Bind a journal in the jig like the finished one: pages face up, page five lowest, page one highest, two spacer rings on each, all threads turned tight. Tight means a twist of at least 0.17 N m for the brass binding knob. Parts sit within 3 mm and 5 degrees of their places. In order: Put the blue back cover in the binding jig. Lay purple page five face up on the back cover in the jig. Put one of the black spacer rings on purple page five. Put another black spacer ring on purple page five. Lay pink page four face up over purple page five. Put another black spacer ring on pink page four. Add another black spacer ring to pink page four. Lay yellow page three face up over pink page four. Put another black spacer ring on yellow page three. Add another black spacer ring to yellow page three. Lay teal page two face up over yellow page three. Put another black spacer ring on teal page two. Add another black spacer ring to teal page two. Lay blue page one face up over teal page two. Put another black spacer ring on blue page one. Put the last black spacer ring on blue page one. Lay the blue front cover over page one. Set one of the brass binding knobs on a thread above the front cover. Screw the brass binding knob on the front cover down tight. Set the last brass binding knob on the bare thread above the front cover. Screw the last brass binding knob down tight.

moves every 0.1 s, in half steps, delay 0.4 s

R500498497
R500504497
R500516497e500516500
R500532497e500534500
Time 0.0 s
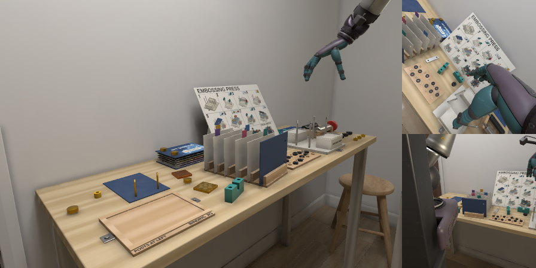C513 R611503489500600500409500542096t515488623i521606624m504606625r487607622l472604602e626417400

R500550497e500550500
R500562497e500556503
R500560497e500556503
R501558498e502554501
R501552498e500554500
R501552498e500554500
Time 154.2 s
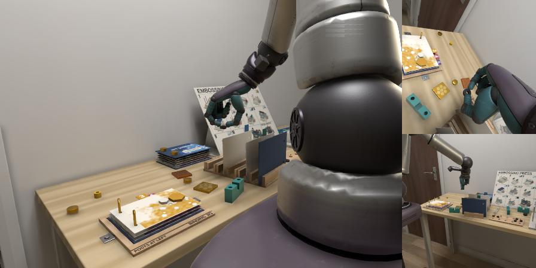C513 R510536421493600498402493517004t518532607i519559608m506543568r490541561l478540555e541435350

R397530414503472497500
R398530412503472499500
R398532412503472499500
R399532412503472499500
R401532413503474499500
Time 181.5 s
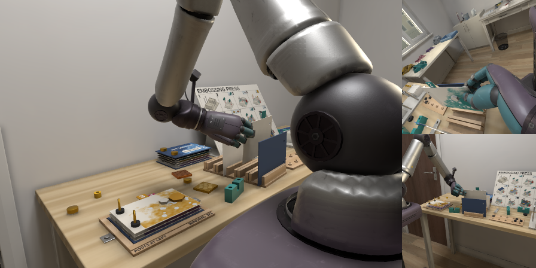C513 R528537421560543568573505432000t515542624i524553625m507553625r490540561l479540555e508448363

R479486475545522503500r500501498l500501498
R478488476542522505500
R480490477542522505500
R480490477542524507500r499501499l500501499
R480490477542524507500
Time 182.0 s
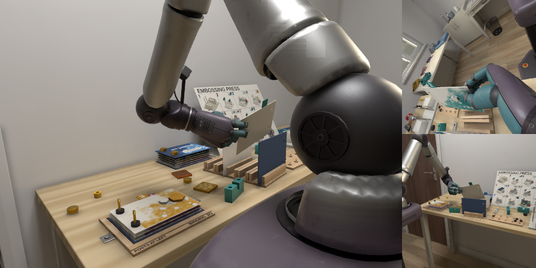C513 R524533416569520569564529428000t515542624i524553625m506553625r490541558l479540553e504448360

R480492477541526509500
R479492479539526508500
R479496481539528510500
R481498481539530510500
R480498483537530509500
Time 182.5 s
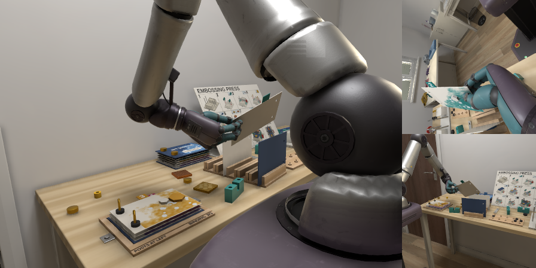C513 R519530411580503560550553431000t515542624i524553625m506553625r490542556l478542551e500449358

R480500483537532509500
R479502485535532509500
R481506486535534509500
R483508488533534508500
R485510489531536508500
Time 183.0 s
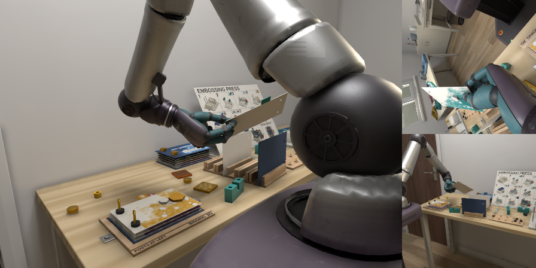C513 R515529406591494542532574441000t515542624i524553625m506553625r490542556l478542551e498450357

R485512489531536508500
R485514489531538508500
R484516491530538505500
R484518491528540504500
R486520491528540504500
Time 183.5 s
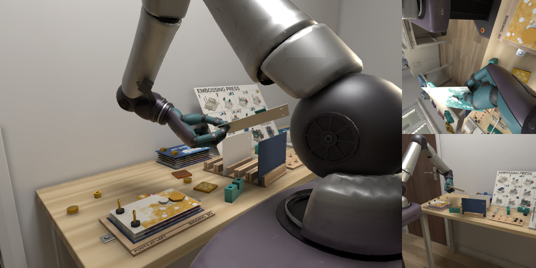C513 R511531402598493516514588455000t515542624i524553625m506553625r490542556l478542551e496452358

R486520491528540504500
R488522492529540503500
R488522492527540502500
R487522494525542501500
R485522493525542501500
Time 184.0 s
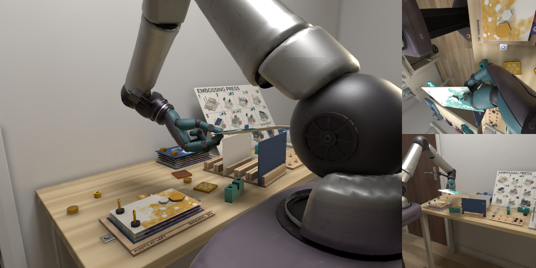C513 R507535399599496486500596474000t515542624i524553625m506553625r490542556l478542551e494454360

R485520493524542503500
R485518493522544505500i497489495m499491496r500501500
R485516495517546505500
R484514499515546505500
R483514501511546505500
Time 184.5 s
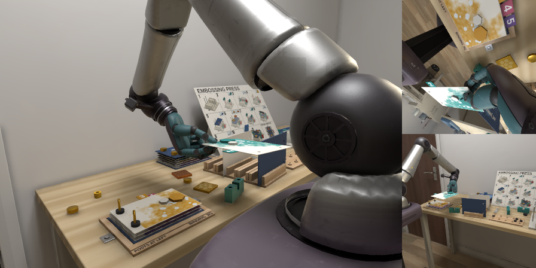C513 R503540397589504455494600495000t515542624i524553625m506553625r490542556l478542551e494457363

R482512503508546507500
R482510503506548508500
R482508505506548508500
R481508507504550508500
R481508507502548507500
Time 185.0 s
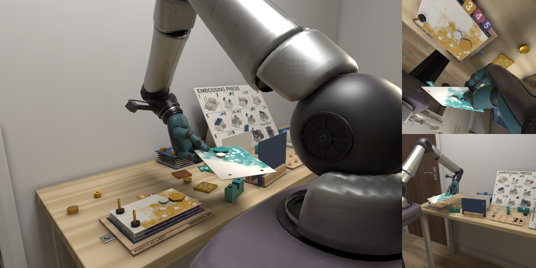C513 R499543395572512431491599508000t515542624i522553625m506553625r490543556l478542551e495457365

R481508507501550504500
R479508506499548504500t502520491
R479508506497550501500
R479508506497548501500
R481508507497548497500
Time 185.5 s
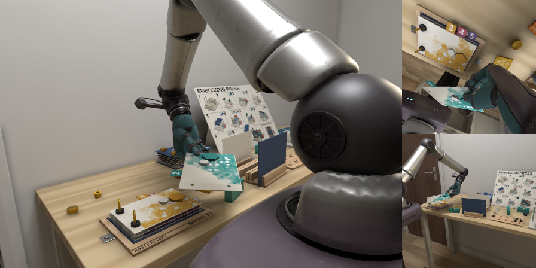C513 R494546396543517411490598514000t515542624i522553625m506553625r490543556l478542551e499459370

R481508507495548494500
R481508507495548494500
R479508506494548492500
R479510506495548490500
R482512505493544489500
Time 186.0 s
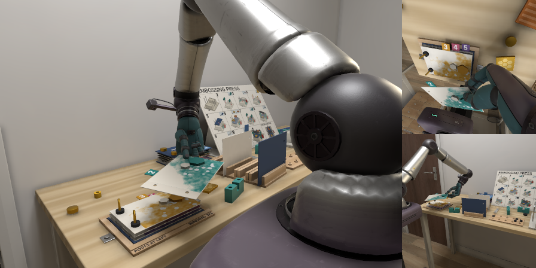C513 R488548397509516402495599515000t514542624i522553625m506553625r490543556l478542551e503460374

R484518503493536489500
R489528501494524492500
R496528501
R498518499
hold
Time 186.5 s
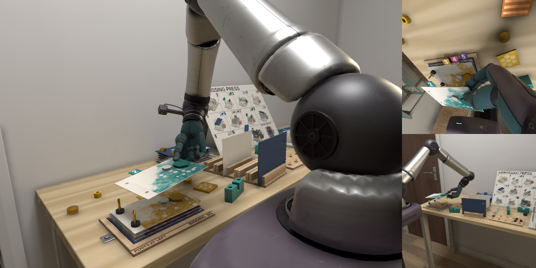C513 R482550399477512404506599511000t514542624i522553625m506553625r490543556l478542551e504461376

hold
hold
R503500499
hold
hold
R503500497
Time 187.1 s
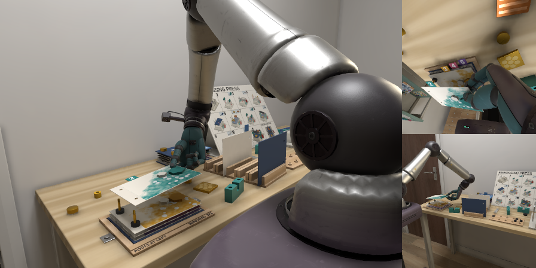C513 R481554399470511405510599509000t514542624i522553625m506553625r490543556l478542551e504463377

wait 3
R497508495505500504500
R494516492506500506500
R492520491508500507500
R494520494
R497518495506500500500
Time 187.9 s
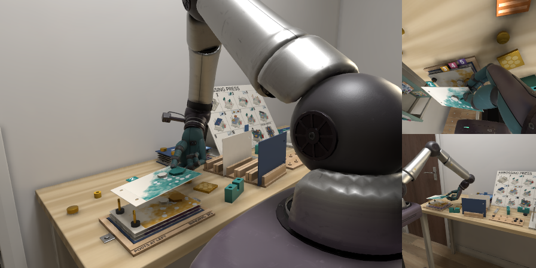C513 R481554399470511405510599509000t514542624i522553625m506553625r490543556l478542551e504463377

R499518497506500495500
R501518496507500492500
R501516498507500492500
R501512498506500494500
hold
